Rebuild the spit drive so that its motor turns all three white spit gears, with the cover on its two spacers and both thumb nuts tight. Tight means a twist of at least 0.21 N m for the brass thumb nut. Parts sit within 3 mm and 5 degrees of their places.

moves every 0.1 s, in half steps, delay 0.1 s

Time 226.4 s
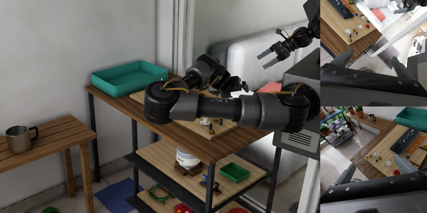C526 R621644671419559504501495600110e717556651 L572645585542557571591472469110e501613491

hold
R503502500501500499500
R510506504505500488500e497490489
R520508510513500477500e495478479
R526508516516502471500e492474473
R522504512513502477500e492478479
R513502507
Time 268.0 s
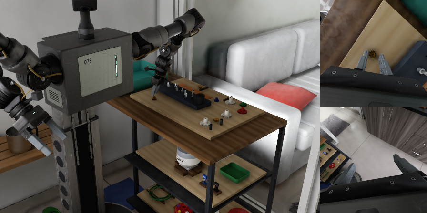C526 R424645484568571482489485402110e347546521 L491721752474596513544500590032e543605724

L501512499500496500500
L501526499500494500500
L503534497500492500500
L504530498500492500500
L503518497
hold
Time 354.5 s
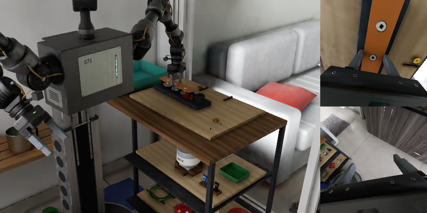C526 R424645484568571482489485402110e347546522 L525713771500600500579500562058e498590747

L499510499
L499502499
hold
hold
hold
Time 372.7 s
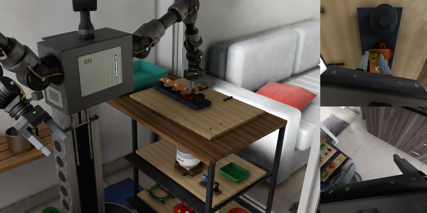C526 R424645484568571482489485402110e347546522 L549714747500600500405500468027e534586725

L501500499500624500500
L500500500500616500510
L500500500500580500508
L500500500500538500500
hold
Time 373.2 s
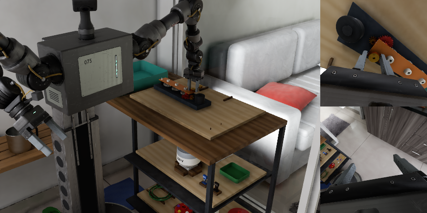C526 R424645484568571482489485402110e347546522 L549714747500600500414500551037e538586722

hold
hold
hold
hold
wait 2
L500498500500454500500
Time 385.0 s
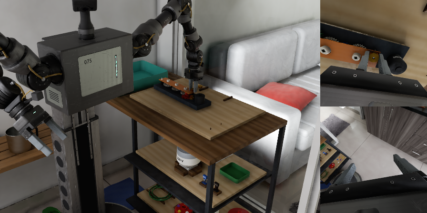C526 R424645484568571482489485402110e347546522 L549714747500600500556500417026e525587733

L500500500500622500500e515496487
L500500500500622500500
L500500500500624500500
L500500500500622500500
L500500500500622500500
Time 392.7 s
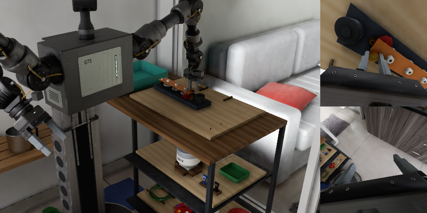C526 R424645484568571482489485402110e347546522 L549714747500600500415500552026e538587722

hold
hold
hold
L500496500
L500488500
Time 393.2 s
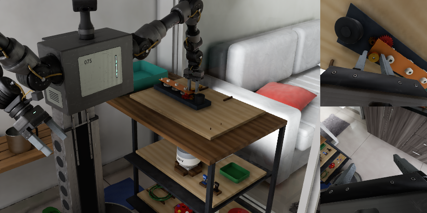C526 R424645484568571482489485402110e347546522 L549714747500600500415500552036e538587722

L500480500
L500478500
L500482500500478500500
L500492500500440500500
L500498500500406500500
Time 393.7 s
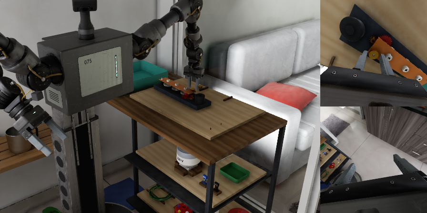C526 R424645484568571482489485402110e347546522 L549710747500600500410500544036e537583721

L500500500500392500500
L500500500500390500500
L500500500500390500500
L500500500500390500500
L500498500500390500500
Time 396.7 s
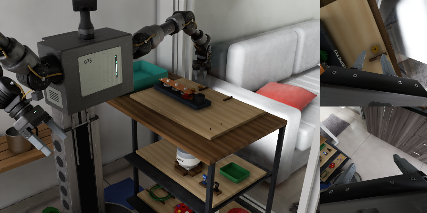C526 R424645484568571482489485402110e347546522 L564715796497596529600500509043e530607736

L504540517508484500500
L500528506
L500520500503498500500
L499512499
L500506500
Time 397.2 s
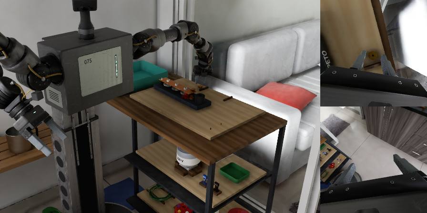C526 R424645484568571482489485402110e347546522 L565723800493594534598500520043e535620733

hold
hold
hold
L499514499500496500500
L500528497500494500500
L503538497499492501500
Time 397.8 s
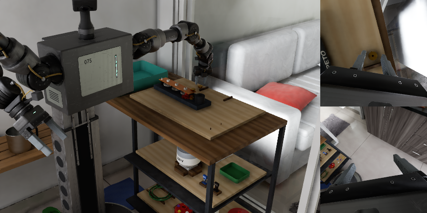C526 R424645484568571482489485402110e347546522 L565724800493594534598500520043e536621733

L501532499500494500500
L500522500500496500500
hold
L499502499500500500460
L499502499500500500460
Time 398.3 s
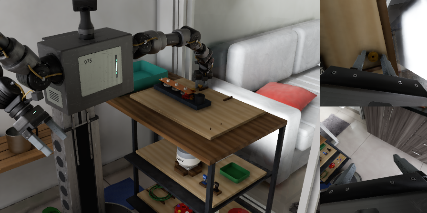C526 R424645484568571482489485402110e347546521 L565730799491594533597500525043e538628730

L500502500500500500460
hold
L500502500500500500470
hold
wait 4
L497478500
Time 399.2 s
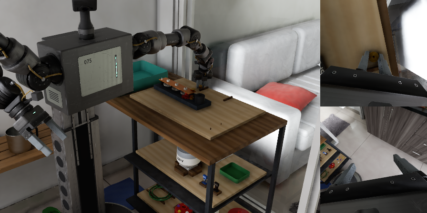C526 R424645484568571482489485402110e347546521 L565730799492594533597500525026e538628730

L493452499
Re500502500 L473420500500502500500e474402522
L447406495499504501500
L425404493500506500500
L407420488
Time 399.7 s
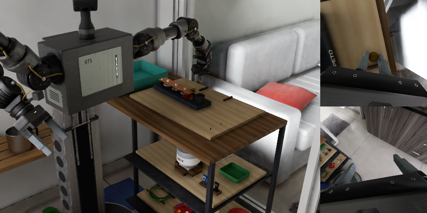C526 R424645484568571482489485402110e347546522 L560718799492594534597500523026e534612734

L392438491499504501500
L386452491499504501500
L381464494499504501500
L381472491500504500500e430438514
L376480490500504500500
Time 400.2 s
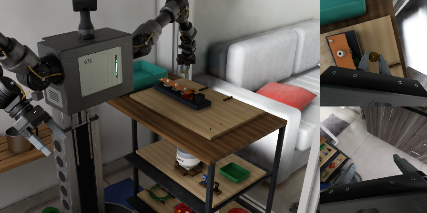C526 R424645484568571482489485402110e347546522 L535703797493594534598500519026e520588737

L376488490500504500500
L381502491499504501500
L396516492499504501500
L430528493
L464530497
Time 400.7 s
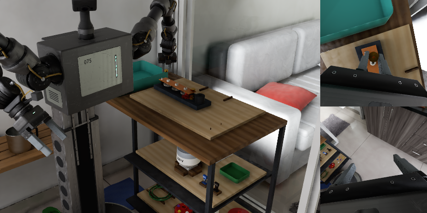C526 R423645484568571482489485402110e347546521 L507701795495594534599500516026e505580741

L490526499
L500520500
L500510500
hold
hold
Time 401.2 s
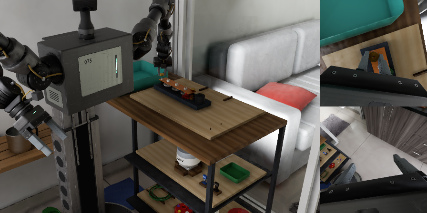C526 R424645484568571482489485402110e347546522 L503707794494594534599500515026e504585744

hold
hold
L501508499
L501516496500502500500
L501522496
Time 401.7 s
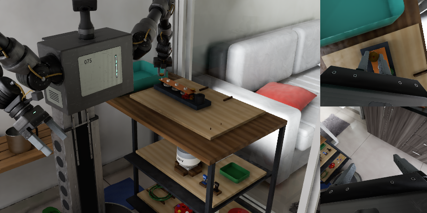C526 R424645484568571482489485402110e347546522 L502708794495594534599500515026e504585744

L500518500
L500518500
L500516500
L500512500
hold
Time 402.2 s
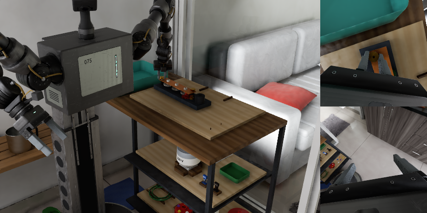C526 R424645484568571482489485402110e347546522 L503712794495594534599500515026e505589745

hold
hold
L500504500500500500510
L500504500500500500508
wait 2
L500500500499500499500
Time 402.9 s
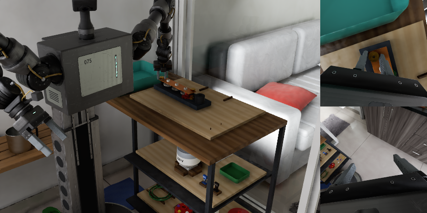C526 R424646484568571482489485402110e347546521 L502713794495594534599500515034e505589745

L499500499493496499500
L499498499490494499500
L499500499487492499500
L500500500486492498500
L500500500484492496500
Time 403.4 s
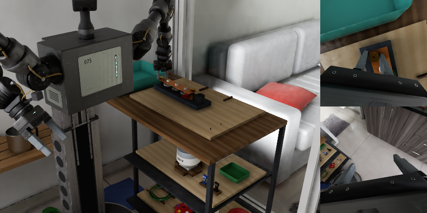C526 R424645484568571482489485402110e347546522 L502713794495596529598500518034e504590746

L500500500484490496500e469502510
L500500497486490495500
L500500497486492495500e462504512
L500498500486492495500
L501500499484492496500e465510511
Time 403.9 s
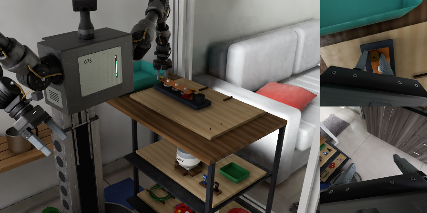C526 R424645484568571482489485402110e347546522 L502713793496599516597500525034e497591748

L501500499484492496500
L501500499486492495500e465514511
L500500500487492496500
L500500500487492496500e472516510
hold
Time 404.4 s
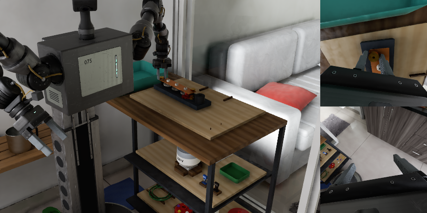C526 R424645484568571482489485402110e347546522 L503713793499600504595500532034e489593751

hold
hold
L501500499500454500500e466510507
L500500497500410500500
L499500499500382500500
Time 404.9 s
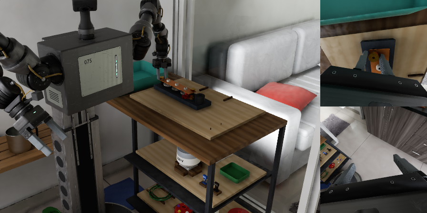C526 R424645484568571482489485402110e347546522 L503713793500600500591500541034e486595752

L497500500500380500500
L500500500500378500500
L501500501500378500500
L501500501500380500500e476522505
L500500500500378500500
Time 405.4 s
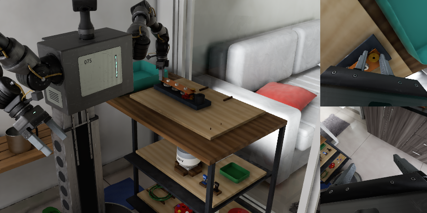C526 R424645484568571482489485402110e347546522 L503713793500600500515500599034e474600754

L500500500500380500500
L500500500500380500500
L500500500500380500500
L500500500499388501486
L500500500499426501500
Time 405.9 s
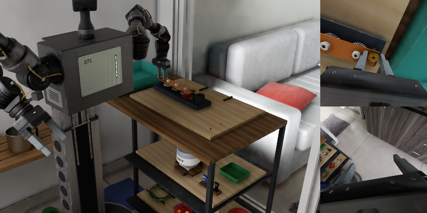C526 R424645484568571482489485402110e347546522 L503713793500600501424500565034e468607755

L500500500500478500500
L501500499500544500500
L500500497500590500500e524468498
L500500500500618500500
L500500500500624500500
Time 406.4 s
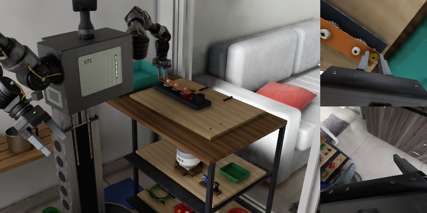C526 R424645484568571482489485402110e347546522 L503713793500600500421500561026e468607755

L500500500500624500500
L500500500500622500500
L500500500500624500500
L500500500501624501500
L500500500501622501500
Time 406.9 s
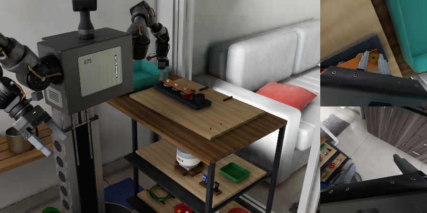C526 R424645484568571482489485402110e347546522 L503713793501600500512500599026e475600754

L500500500500620500500
L500500500500620500500
L500500500500622500500
L500500500501624501500e527490495
L500500500500624500500e510498498
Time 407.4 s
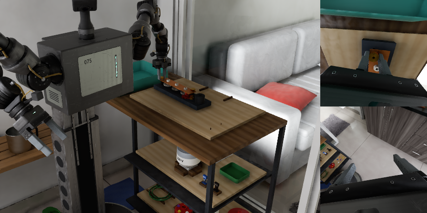C526 R424645484568571482489485402110e347546522 L503713793500600500591500542026e484596752

L500500500500624500500e501498499
L500500500500622500500e501498499
L500500500500622500500e500500500
L500500500500622500500e494500500
L500500500500624500500e497500500
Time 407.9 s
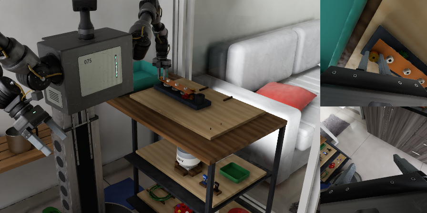C526 R424645484568571482489485402110e347546522 L503713793500600500583500444026e486595752

L500500500500624500500e497500500
L500500500500622500500e503500500
L500500500500622500500e500500500
L500500500500624500500e503500500
L500500500500624500500e500500500
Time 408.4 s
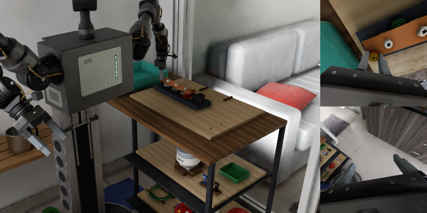C526 R424645484568571482489485402110e347546522 L503713793500600500494500400026e486595752

L501500499500624500500e500500500
L501500499500624500500
L501500499500622500500
L500500500500616500510e525498496
L500500500500580500508
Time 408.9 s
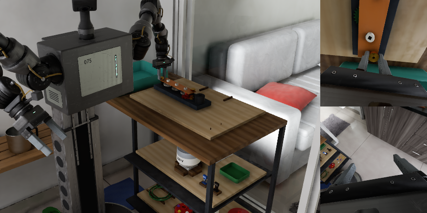C526 R423645484568571482489485402110e347546522 L503713793500600500411500454026e489594751

L500500500500538500500
L497500500500510500500
hold
hold
hold
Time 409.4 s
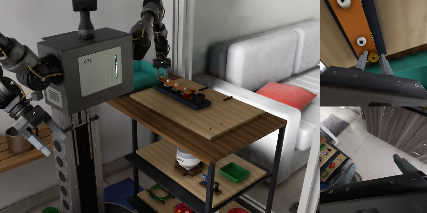C526 R424645484568571482489485402110e347546522 L503713793500600500401500488034e490594751

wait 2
L500498500500454500500
L500498500500408500500
L500500500500380500500e457510509
L500500500500378500500
L500500500500378500500
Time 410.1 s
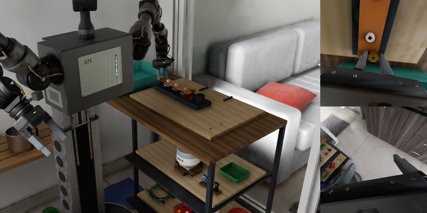C526 R424645484568571482489485402110e347546522 L503713793500600500424500436034e486595752

L500500500500378500500
L501500499500378500500e459524509
L500500500500378500500
L500500500500378500500
L500500500500378500500
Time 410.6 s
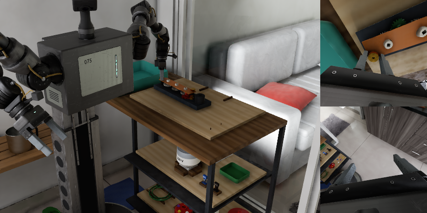C526 R424645484568571482489485402110e347546521 L503713793500600500515500401034e475600754

L500500500500378500500
L500500500500378500500
L500500500500378500500
L501500499500378500500e475542504
L500500500500378500500
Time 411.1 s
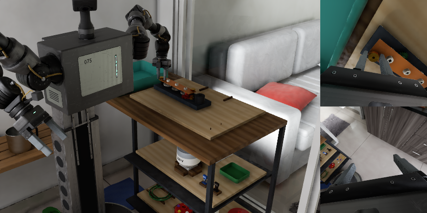C526 R424645484568571482489485402110e347546521 L503713793500600500592500462034e468607755

L500500500500378500500
L500500500500378500500
L500500500500378500500
L500500500500378500500e493524499
L500500500500378500500e499512499
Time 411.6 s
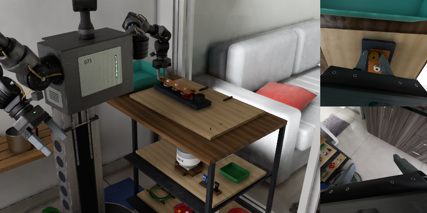C526 R424645484568571482489485402110e347546522 L503713793500600500580500559034e463616755

L500500500500378500500e500504500
L500500500500378500500e503498500
L500500500499378499500e500498500
L500500500499376499500e497504500
L500500500500376500500e500502500
